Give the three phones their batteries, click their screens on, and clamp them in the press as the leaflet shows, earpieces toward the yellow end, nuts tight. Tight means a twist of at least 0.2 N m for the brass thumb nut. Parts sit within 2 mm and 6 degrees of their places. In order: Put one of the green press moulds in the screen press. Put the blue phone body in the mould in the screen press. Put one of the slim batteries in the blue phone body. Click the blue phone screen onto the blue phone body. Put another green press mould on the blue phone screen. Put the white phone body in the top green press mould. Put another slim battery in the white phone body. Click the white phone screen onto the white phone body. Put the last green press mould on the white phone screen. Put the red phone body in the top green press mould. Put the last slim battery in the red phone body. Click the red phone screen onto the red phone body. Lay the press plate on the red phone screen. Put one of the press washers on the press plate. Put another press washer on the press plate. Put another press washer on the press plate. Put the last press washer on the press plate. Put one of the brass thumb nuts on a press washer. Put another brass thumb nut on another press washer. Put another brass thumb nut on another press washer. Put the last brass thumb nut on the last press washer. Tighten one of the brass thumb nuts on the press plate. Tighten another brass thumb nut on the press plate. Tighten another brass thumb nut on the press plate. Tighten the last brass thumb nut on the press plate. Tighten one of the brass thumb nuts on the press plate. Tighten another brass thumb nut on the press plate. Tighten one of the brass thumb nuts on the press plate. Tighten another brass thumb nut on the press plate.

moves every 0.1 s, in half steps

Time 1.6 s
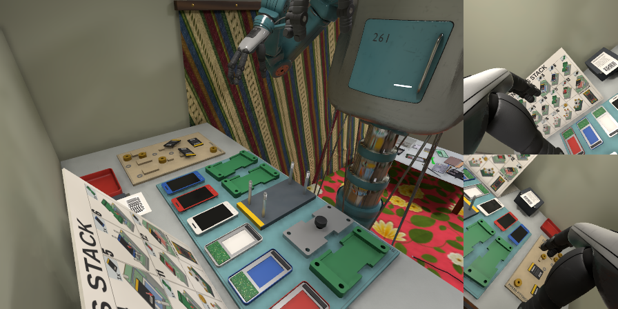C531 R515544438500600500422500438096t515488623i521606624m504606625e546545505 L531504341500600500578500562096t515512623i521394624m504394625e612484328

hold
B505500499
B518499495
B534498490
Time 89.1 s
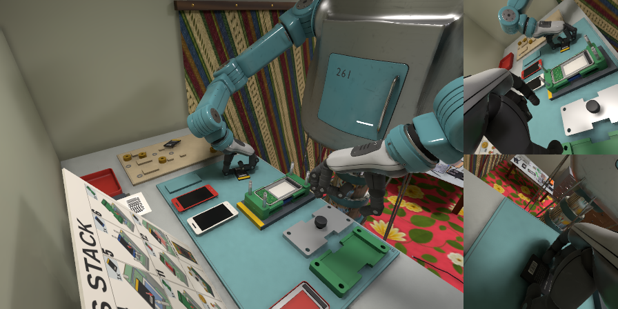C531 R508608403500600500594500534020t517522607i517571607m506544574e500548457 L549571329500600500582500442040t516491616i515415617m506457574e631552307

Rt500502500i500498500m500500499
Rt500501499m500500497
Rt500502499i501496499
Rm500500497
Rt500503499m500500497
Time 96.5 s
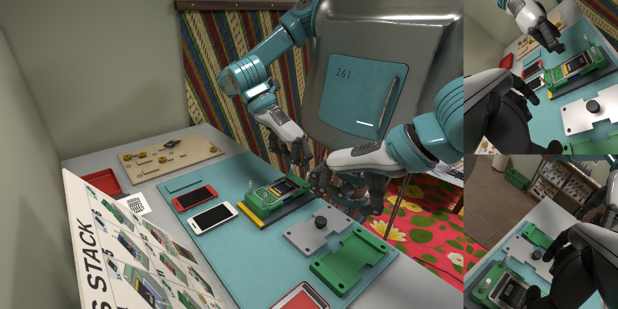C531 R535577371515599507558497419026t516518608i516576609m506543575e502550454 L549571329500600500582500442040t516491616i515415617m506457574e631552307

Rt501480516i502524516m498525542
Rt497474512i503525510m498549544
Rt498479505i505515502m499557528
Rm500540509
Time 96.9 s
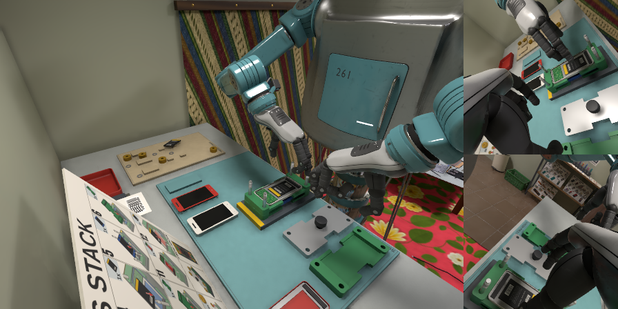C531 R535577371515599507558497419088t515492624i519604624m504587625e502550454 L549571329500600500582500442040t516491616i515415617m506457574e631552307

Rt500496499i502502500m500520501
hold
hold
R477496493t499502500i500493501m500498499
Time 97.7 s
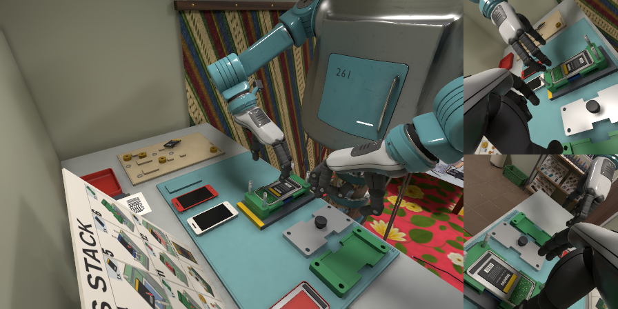C531 R520576366512599505558497419077t515501625i521591626m504595625e500546450 L549571329500600500582500442040t516491616i515415617m506457574e631552307

R383502459496502510500t500505500i500496500m500488500
R385506457496502510500t500505500i500496500m500495500
R393520460495500512500t500501500i501500500
R425558472495500512500t500505500i500497500
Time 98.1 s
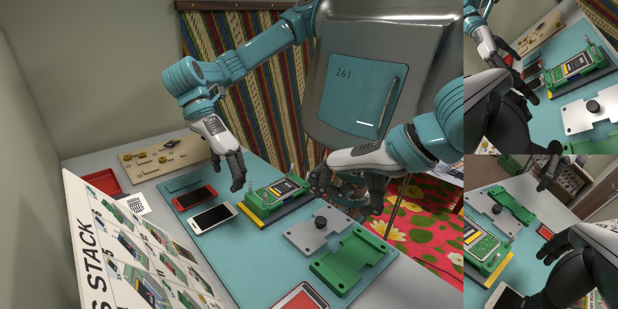C531 R496578356506600502558498418062t515508625i521585626m504586625e499539440 L549571329500600500582500442040t516491616i515415617m506457574e631552307

R461590486496502510500t500501500m500498500
R486590495496502507500t500501500m500499500
R496568499t500505500i500496500m500497500
R500536500t500501500i500499500m500499500
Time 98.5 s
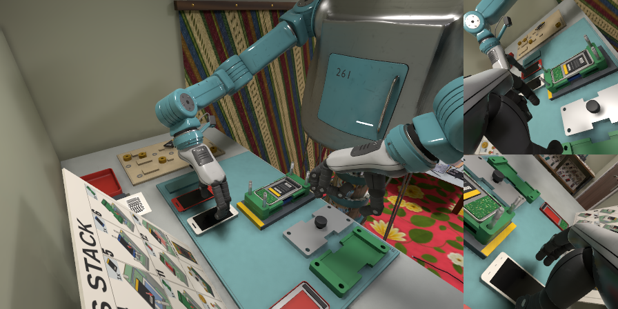C531 R490595354502600500557499418058t515510625i521582626m504585625e503543436 L549571329500600500582500442040t516491616i515415617m506457574e631552307

Rt500505500i500497500m500498500
R501502501t500498500i500502500m500499500
hold
hold
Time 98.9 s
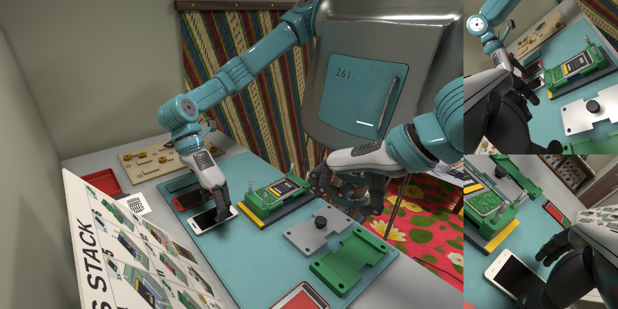C531 R491596354501600499557499418056t515511625i521582626m504583625e503544436 L549571329500600500582500442040t516491616i515415617m506457574e631552307

Rt500499500
R500506500
R499520499
R500528497
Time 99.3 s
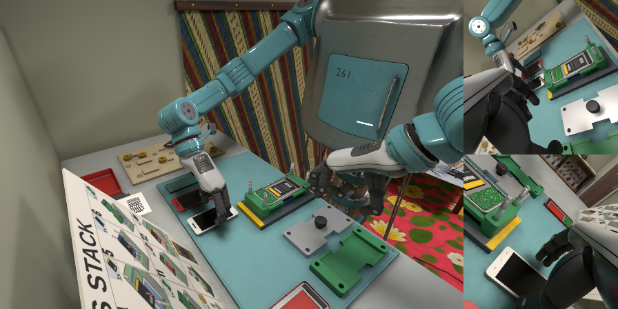C531 R490599354501600500557499418057t515510625i521583626m504583625e503544436 L549571329500600500582500442040t516491616i515415617m506457574e631552307

R501528499
R500524500
R500518500
R500510500
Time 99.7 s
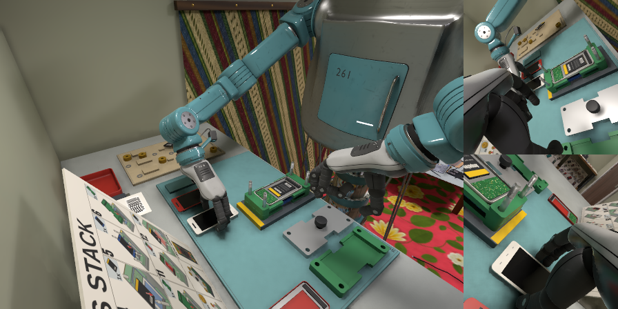C531 R491603354501600499557499418058t515510625i521583626m504583625e505545434 L549571329500600500582500442040t516491616i515415617m506457574e631552307

hold
Rt500503500i500498500m500497500
Rt500502500i500499500m500499500
Rt500506500i500496500m500498500
Rt500509499i500495499m500498499
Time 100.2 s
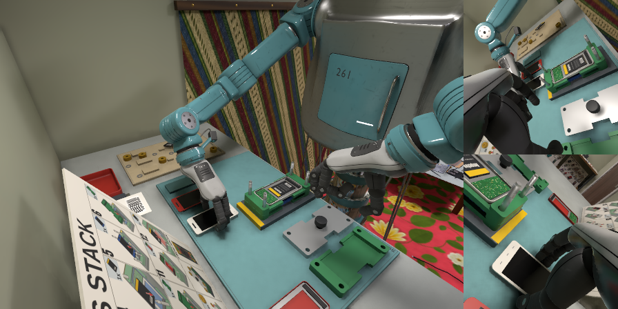C531 R490603354501600500557499418055t515511625i521581626m504582625e505545434 L549571329500600500582500442040t516491616i515415617m506457574e631552307

hold
Rt500509500i500496500m500497500
Rt500509499i500495500
hold
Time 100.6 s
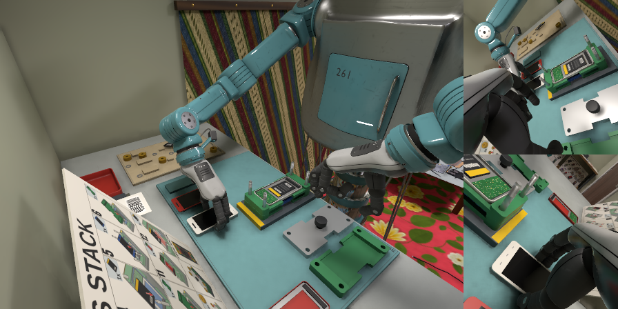C531 R490603354501600500557499418051t515513624i521579625m504580625e505545434 L549571329500600500582500442040t516491616i515415617m506457574e631552307

Rm500497499
Rt501509499
hold
Rm500498500
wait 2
R501484499
R501464499e486486512
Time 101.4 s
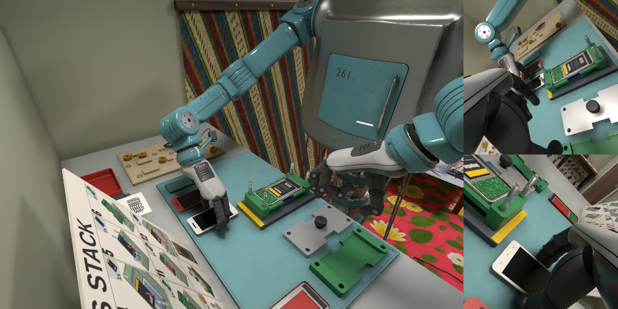C531 R491602354501600500557499418051t515513624i521579625m504580625e505545435 L549571329500600500582500442040t516491616i515415617m506457574e631552307

R499434499499500501500
R501414501
R517402508
R539408514
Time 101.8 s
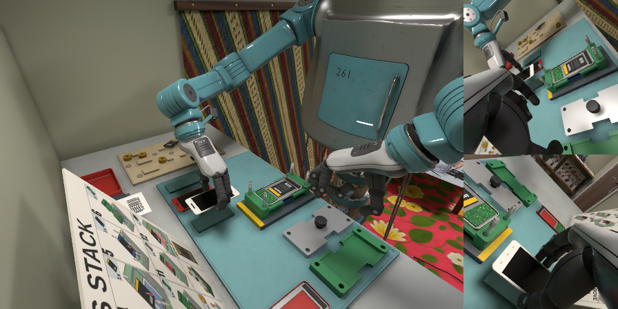C531 R492586355500600499557499418051t515513624i521579625m504580625e500541439 L548571329500600500582500442040t516491616i515415617m506457574e631552307

R569440525
R596474534
R611496539
R612502537e508526542
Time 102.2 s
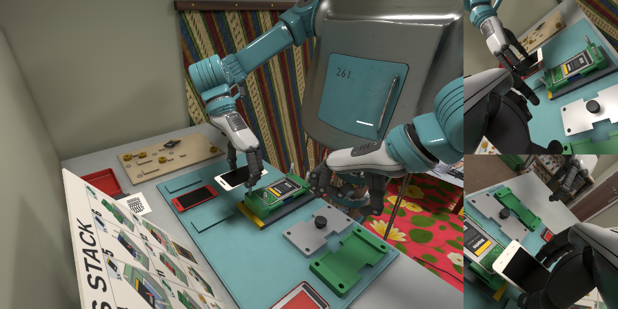C531 R510577361500600499557499418051t515513624i521579625m504580625e499544449 L548571329500600500582500442040t516491616i515415617m506457574e631552307

R609514537
R599526533
R566548522
R532562510
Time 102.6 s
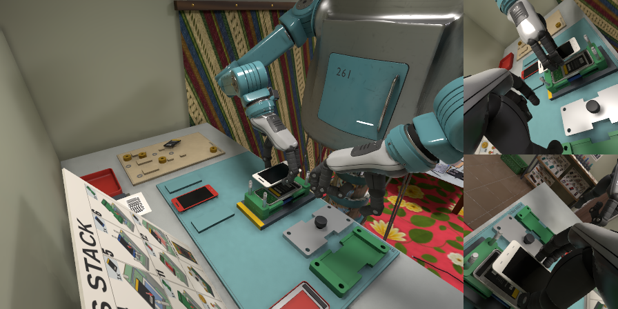C531 R530583368500600499557499418051t515513624i521579625m504580625e502550456 L549571329500600500582500442040t516491616i515415617m506457574e631552307

R509554502501500499500
R501536501
R500518500
hold
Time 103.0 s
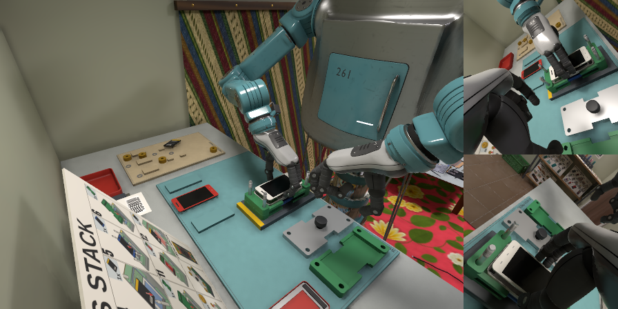C531 R531592369501600500557499418051t515513624i521579625m504580625e505554457 L549571329500600500582500442040t516491616i515415617m506457574e631552307

hold
R500500500
hold
R500502500
R500504500497500500500
R500506500
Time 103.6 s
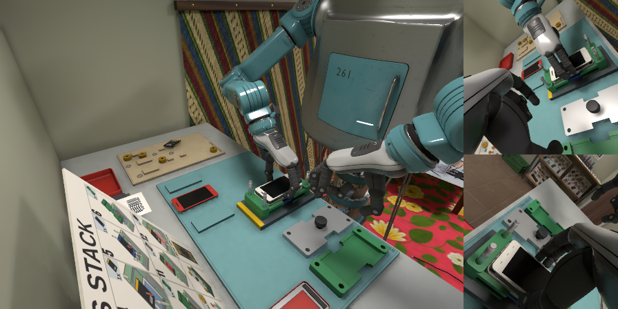C531 R531592369500600498557499418051t515513624i521579625m504580625e505554457 L549571329500600500582500442040t516491616i515415617m506457574e631552307

R499508501t500507500i500496500
Rt500502500i500499500m500499500
R500502500t500499500i500501500m500501500
Rt500499500i500501500m500502500
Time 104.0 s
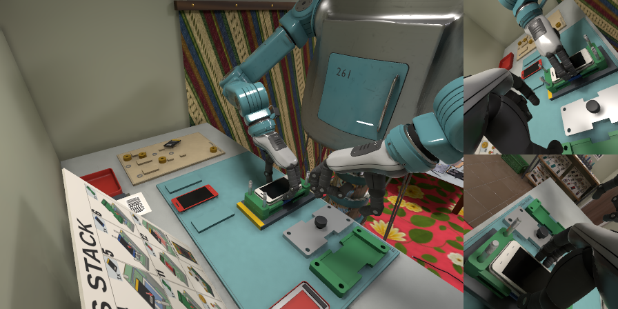C531 R531593369500600498557498418053t515512624i521580626m504581625e505554458 L549571329500600500582500442040t516491616i515415617m506457574e631552307

Rt500498500i500502500m500502500
Rt500498500i500502500m500502500
hold
R500496500
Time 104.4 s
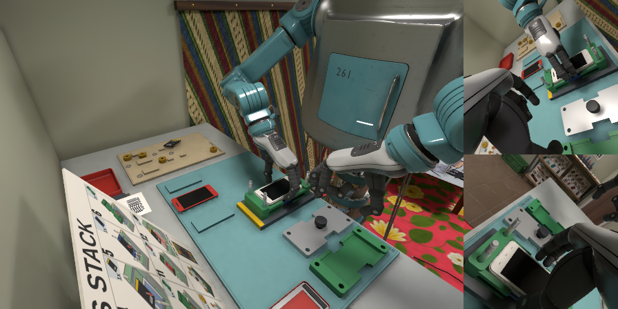C531 R531593369500600498557498418057t515510624i521582625m504583625e505554458 L549571329500600500582500442040t516491616i515415617m506457574e631552307

R500490500t500504500i500497500m500497500
R500488500t500505500i500498500m500499500
R500490500t500503500i500498500m500498500
Rt500503500i500498500m500499500
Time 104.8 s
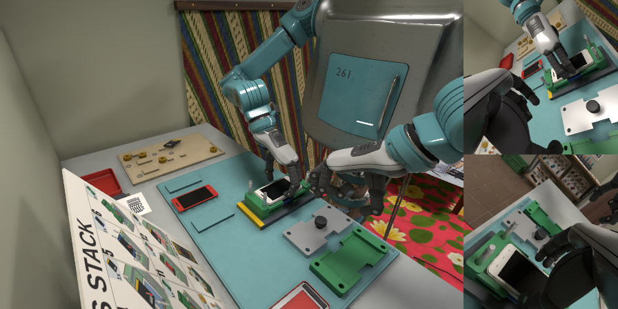C531 R531591369501600498557498418051t515514624i521580626m504581625e505554457 L549571329500600500582500442040t516491616i515415617m506457574e631552307

Rt500506500i500495500m500497500
Rt500501500i500499500m500499500
Rt500505500i500496500m500497500
R500498500t500503500i500495500m500495500
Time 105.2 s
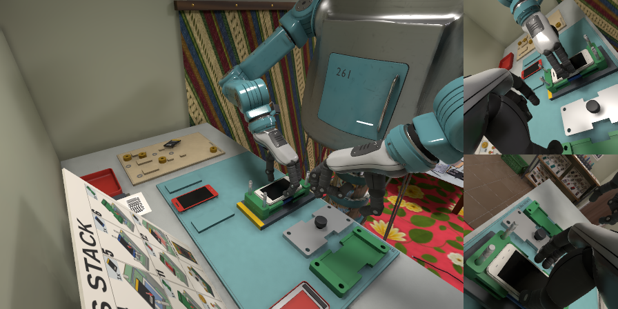C531 R531591369500600498557498418044t515518624i521576626m504578625e505554457 L549571329500600500582500442040t516491616i515415617m506457574e631552307

Rt500504500m500495500
Rt500504500i500496500m500495500
Rt499500500i500499500m500499500
Rt500504499i500496499m500498499
Rt500501500i500499500m500498500
Rt500502500i500498500m500499500
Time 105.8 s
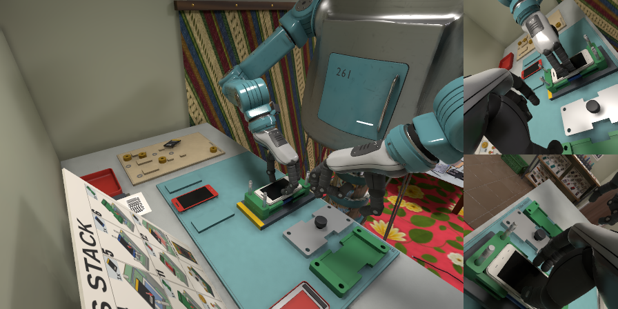C531 R531591369500600498557498418033t515523624i521570625m504572625e504554457 L549571329500600500582500442040t516491616i515415617m506457574e631552307

Rt500505500i500496500m500498500
Rt500501500i500499500m499500500
Rt500499500i500502500m500499500
hold
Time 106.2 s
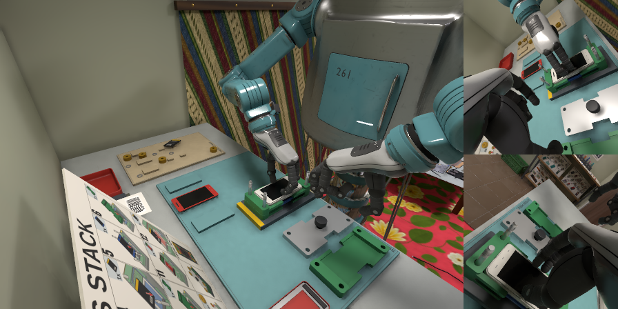C531 R531591369500600498557498418031t515524624i521569625m504571625e505554457 L549571329500600500582500442040t516491616i515415617m506457574e631552307

hold
hold
R500504500503502500500
R499506501
R499506501501500501500
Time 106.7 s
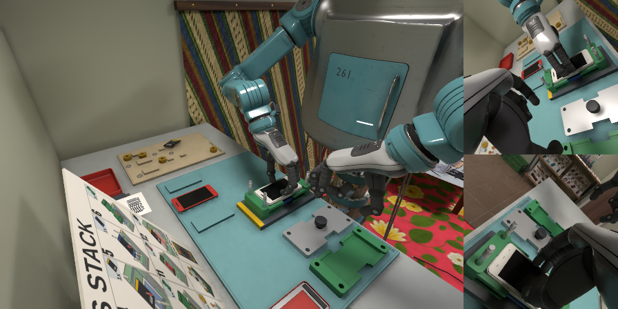C531 R531591369500600500556499417032t515523624i521570625m504571625e505554457 L549571329500600500582500442040t516491616i515415617m506457574e631552307

hold
hold
hold
R500506500
R500512500
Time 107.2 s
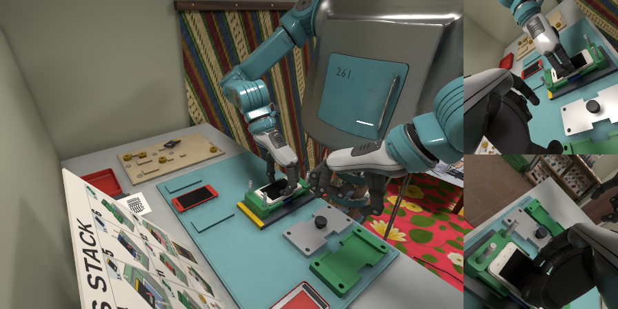C531 R531592369500600499557499418032t515523624i521570625m504571625e505554457 L549571329500600500582500442040t516491616i515415617m506457574e631552307

R501516501
R501520501
hold
R500522503t500503500i500499500
